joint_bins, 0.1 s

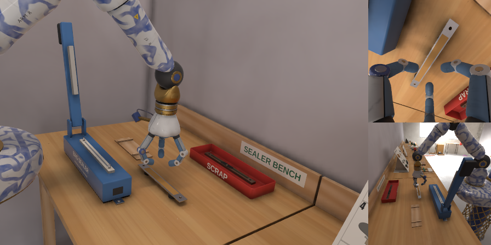R joints 29 41 19 102 -18 42 0, 511 -119 71, -2 1 -100, 100 0 -2, 48, tips 0 -32 132, 28 16 133, -28 16 133. Torso joints 575. Base. Camera 57 -813 490, 57 75 -33, 81 -57 9

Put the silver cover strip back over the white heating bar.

128 131 127 127 127 126 128 85 128 128 128 128 128 128 128 128 128 128 128 128 128
